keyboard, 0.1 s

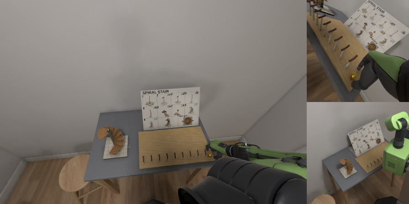R 355 762 301, 0 100 0, -53 0 85, 25, tips 15 19 125, 15 74 126, 6 44 74, -10 41 66. Base. Head -29 46. Camera 814, 0 72 70, 100 0 0

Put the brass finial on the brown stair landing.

> f2 w1
